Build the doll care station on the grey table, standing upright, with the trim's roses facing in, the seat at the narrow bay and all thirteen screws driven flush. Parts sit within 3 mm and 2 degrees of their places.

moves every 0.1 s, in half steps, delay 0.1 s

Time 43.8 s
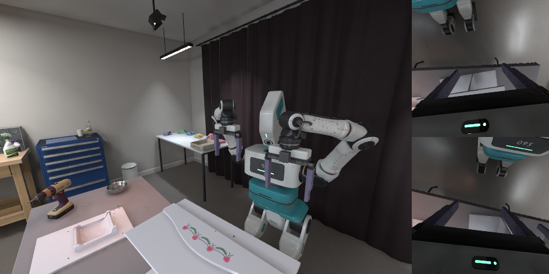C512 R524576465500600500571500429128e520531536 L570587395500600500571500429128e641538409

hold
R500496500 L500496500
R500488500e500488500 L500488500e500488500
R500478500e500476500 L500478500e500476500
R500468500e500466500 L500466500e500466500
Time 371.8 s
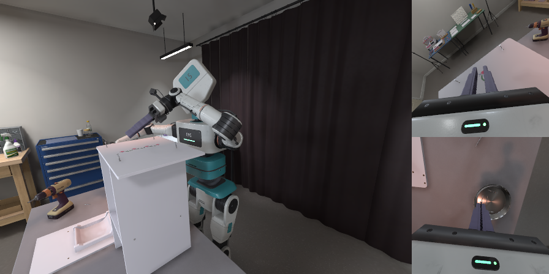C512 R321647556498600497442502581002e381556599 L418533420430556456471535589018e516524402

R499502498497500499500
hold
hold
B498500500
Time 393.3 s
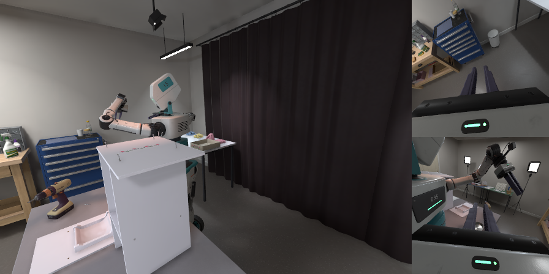C512 R360540667465511407406500535018e454550751 L296537645455567559588522542032e327532543

L568546528509564477540
L563536518518562478528
L556528510527558480500
L543520501535554481500
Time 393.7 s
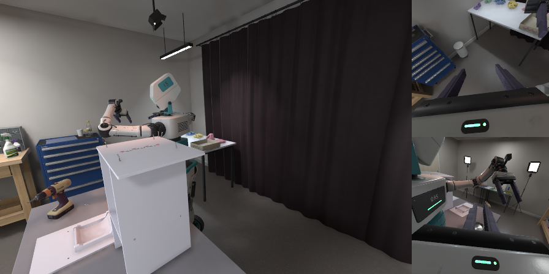C512 R360540667465511407406500535018e454550751 L312548651504562578600503493090e325550539

L527512492545546481500
L505512479554536482500
L484516464559524482500
L458528449561508482500
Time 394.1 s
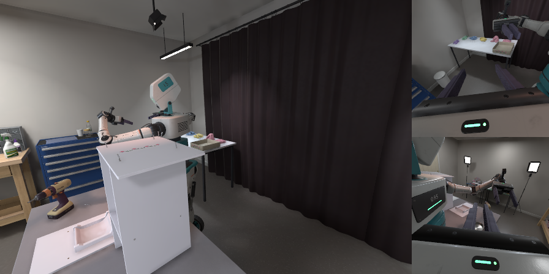C512 R360540667465511407406500535018e454550751 L313550646534526591594498466090e329572534

L436540438561494482500
L426556428556480483500
L422568423545472485500
L424576420535468485500
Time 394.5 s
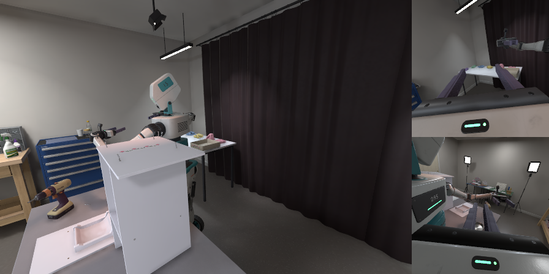C512 R360540667465511407406500535018e454550751 L298562631522483596597499478090e343594526

L430582419526464487500
L436586416521462488500
L440588414515462489500
L447592412511462488500
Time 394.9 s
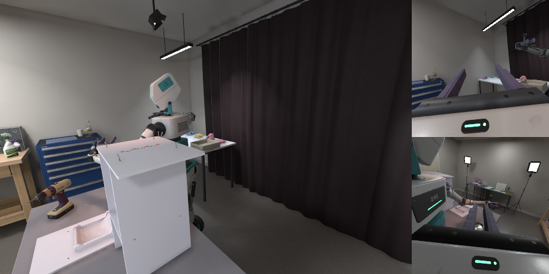C512 R360540667465511407406500535018e454550751 L284578614496467594600492502090e355604523

L454592409506462487500
L459592405504462488500
L462590400501460488500
L467590397498460489500
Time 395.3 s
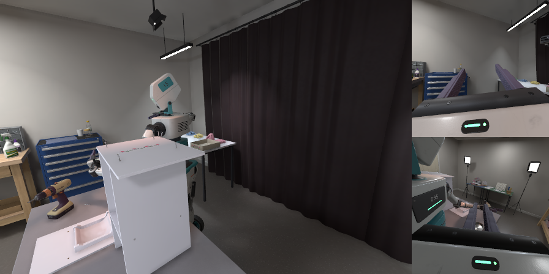C512 R360540667465511407406500535018e454550751 L273600590462465585592482534090e372613519

L473588393496460488500
L479586390495460489500
L483584385494460488500e547508492
L487580383492460487500
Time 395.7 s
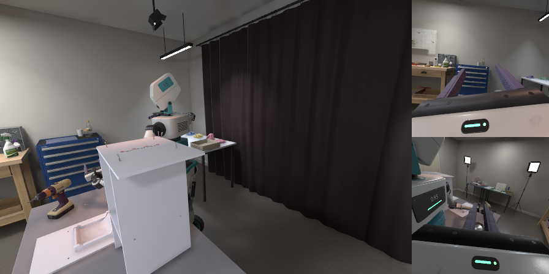C512 R360540667465511407406500535018e454550751 L269617569438471573578477558090e382615518

L489574380491460489500
L494572376491460489500
L499568372490460486500
L501564369490460486500
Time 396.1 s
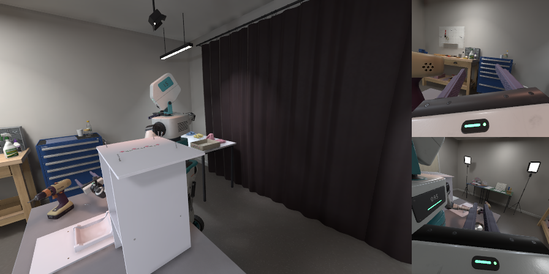C512 R360540667465511407406500535018e454550751 L267635538414485549552476582090e393617517

L504560369489460488500
L508554376489462488500
L510546388492466487500
L508534408494472488500
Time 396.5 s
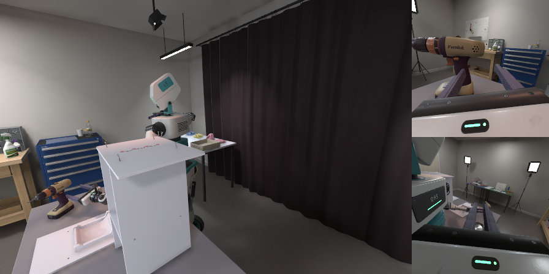C512 R360540667465511407406500535018e454550751 L269646514404495527528479594090e397617518

L507524434496480492500
L504512466498488496500
hold
hold
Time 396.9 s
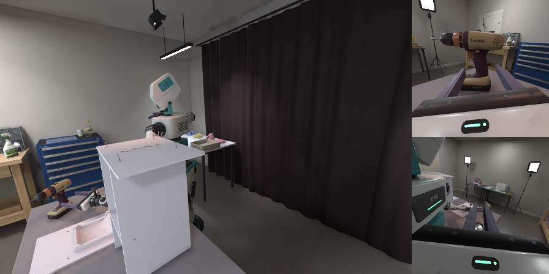C512 R360540667465511407406500535018e454550751 L270650502401500515515480597090e399618518

L499500502
hold
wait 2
L477504506
L456510511
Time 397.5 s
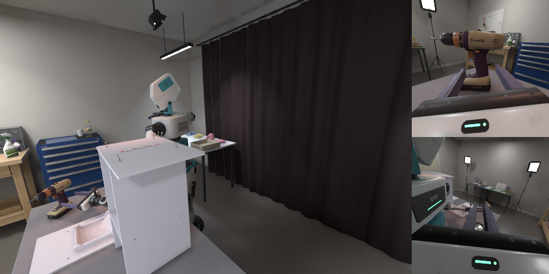C512 R360540667465511407406500535018e454550751 L270651502401500515514480597090e399618518

L446510511499502502500
L449510510
L450504509
L453502508
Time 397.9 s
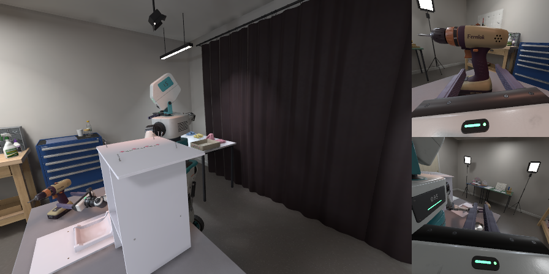C512 R360540667465511407406500535018e454550751 L258653504401499516516480597090e384618521

L457502506
L461502507
L476500503
hold
